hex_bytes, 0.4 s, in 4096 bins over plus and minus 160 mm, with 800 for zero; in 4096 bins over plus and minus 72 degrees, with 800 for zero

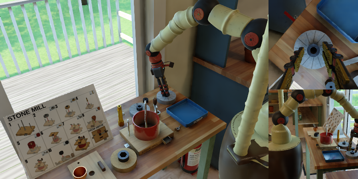R 151 826 1188, 28 96 -6, -21 0 -98, 50. Camera 892, -3 56 83, 100 5 0

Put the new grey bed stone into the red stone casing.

7E27FE8508008008009FD
